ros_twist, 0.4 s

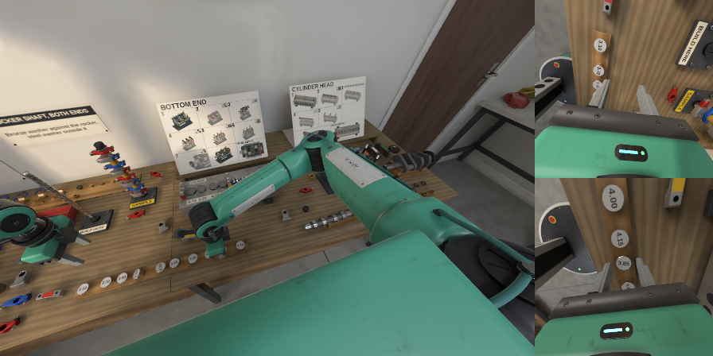R 394 57 845, 0 1 -100, 100 -3 0, 45. L 484 442 929, 0 -1 -100, 100 -3 0, 51. Base. Camera 129 -23 1478, 62 -22 -76, -33 -94 0

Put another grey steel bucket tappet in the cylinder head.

right_twist: {linear: {x: 0.000, y: 0.000, z: 0.000}, angular: {x: 0.00, y: 0.00, z: 0.00}}
right_gripper: {position: 0.045}
left_twist: {linear: {x: -0.070, y: 0.224, z: -0.036}, angular: {x: 0.00, y: 0.00, z: 0.00}}
left_gripper: {position: 0.051}
cmd_vel: {linear: {x: 0.000, y: 0.000}, angular: {z: 0.000}}
